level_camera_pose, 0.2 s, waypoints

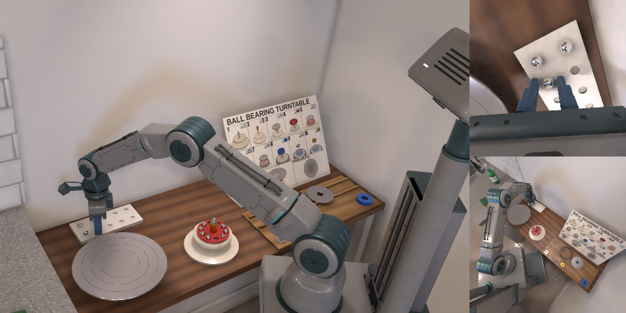R -301 1034 1158, -1 100 1, -27 -1 96, 28. Base. Camera 1060, 6 54 84, 99 -10 0
R425759539499600501473499596028 B500500500

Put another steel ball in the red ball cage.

R426752539499600501473499596013
